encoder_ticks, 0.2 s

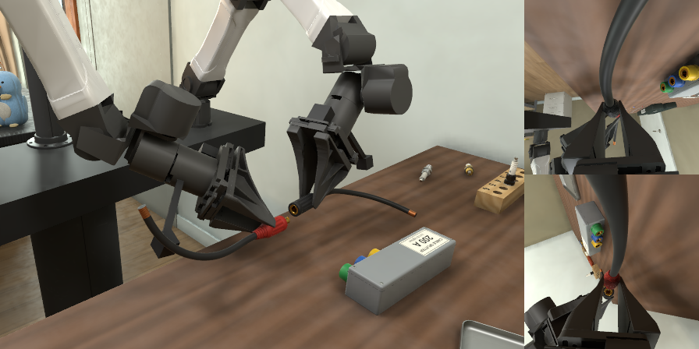R joints 39 32 124 -42 84 -68, 484 20 61, 63 66 -42, -57 2 -82, 20. L joints 10 37 86 45 44 -79, 489 130 65, 1 -73 -68, 100 -4 5, 21. Camera 802 -402 360, -56 73 -39, 78 62 4
2497,2417,3463,1573,3002,1276,20,2161,2472,3028,2565,2545,1152,21

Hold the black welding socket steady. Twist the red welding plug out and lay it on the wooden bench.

2461,2394,3374,1790,2909,1358,10,2159,2478,3031,2560,2545,1148,11
